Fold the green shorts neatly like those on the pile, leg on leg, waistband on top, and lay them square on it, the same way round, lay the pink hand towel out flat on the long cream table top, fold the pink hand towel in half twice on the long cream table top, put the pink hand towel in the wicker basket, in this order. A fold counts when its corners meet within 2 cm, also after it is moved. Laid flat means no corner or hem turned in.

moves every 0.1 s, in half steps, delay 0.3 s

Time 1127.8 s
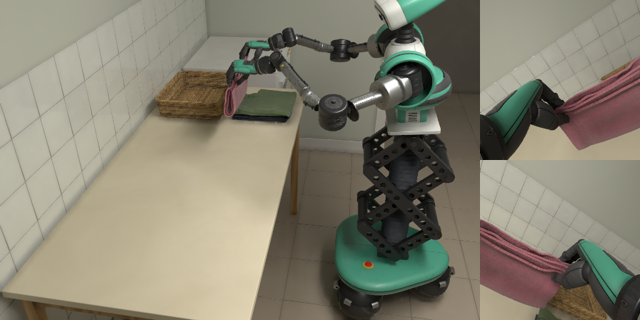C531 R499685765445584496417447518007t515530626i522553626m504552626r487547622l473549610e610691809 L488685716452584527583553482008t515473627i523451625m504450626r487452622l472451610e571679625

B536440499
B535441499
B533444499
B532446499
B529450499
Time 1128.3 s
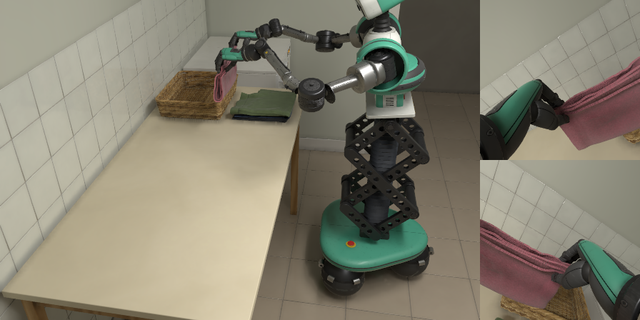C531 R486685803445584496417447519007t515530626i522553626m504552626r487547622l473549610e598691846 L475685753452584527583553482008t515473627i523451625m504450626r487452622l472451610e558679661

B527455499
B523461499
B520466499
B516472499
B513479500
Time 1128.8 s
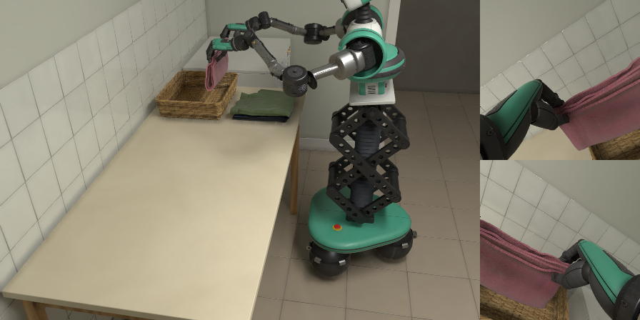C531 R476685835445584496417447519007t515530626i522553626m504552626r487547622l473549610e588691877 L465685786453584527583553481008t515473627i523451625m504450626r487452622l472451610e547679693

B509486500
B504493500
L502498494
hold
hold
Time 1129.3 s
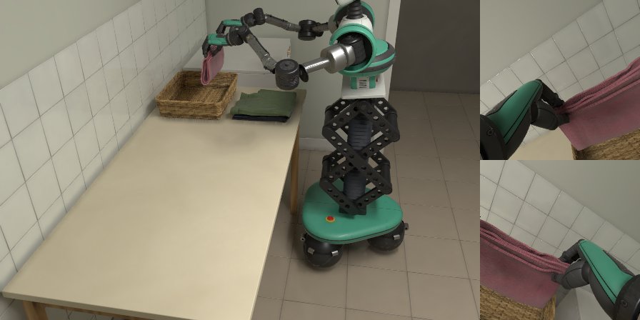C531 R471685851446584496417447519007t515530626i522553626m504552626r487547622l473549610e583691893 L460685802453584527583553481008t515473627i523451625m504450626r487452622l472451610e542679709

hold
hold
hold
hold
hold
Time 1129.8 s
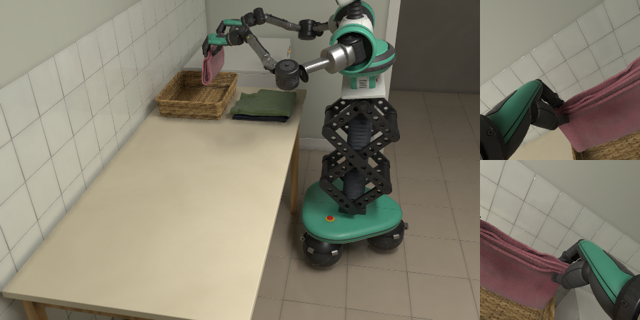C531 R471685850445584496417447519007t515530626i522553626m504552626r487547622l473549610e583691892 L460685801452583528583553481008t515473627i523451625m504450626r487452622l472451610e542679709

hold
hold
hold
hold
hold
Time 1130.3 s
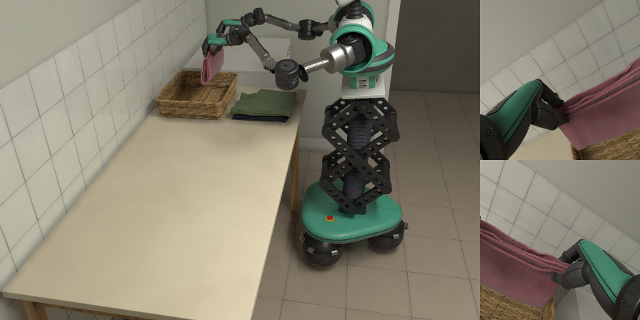C531 R471685850445584496417447519007t515530626i522553626m504552626r487547622l473549610e583691893 L460685801453584528583553481008t515473627i523451625m504450626r487452622l472451610e542679709

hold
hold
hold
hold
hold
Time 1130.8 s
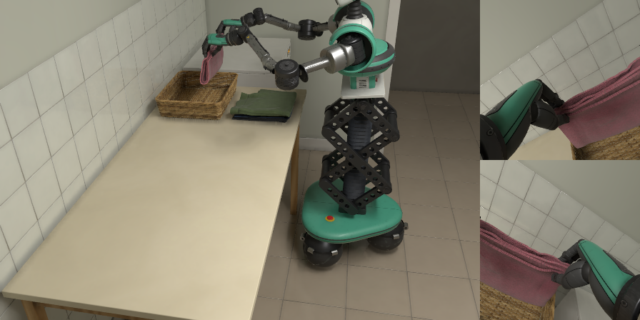C531 R471685850445584496417447519007t515530626i522553626m504552626r487547622l473549610e583691893 L460685801453584528583553481008t515473627i523451625m504450626r487452622l472451610e542679709

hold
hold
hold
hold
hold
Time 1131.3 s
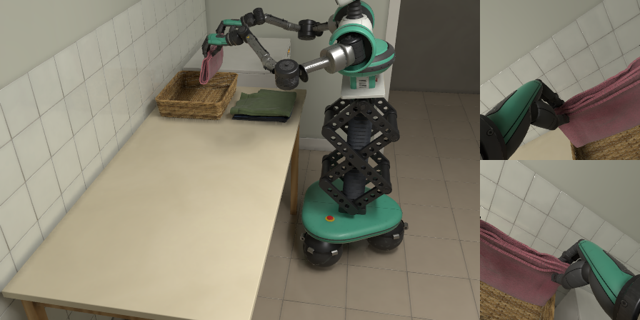C531 R471685850445584496417447519007t515530626i522553626m504552626r487547622l473549610e583691893 L460685801453584528583553481008t515473627i523451625m504450626r487452622l472451610e542679709

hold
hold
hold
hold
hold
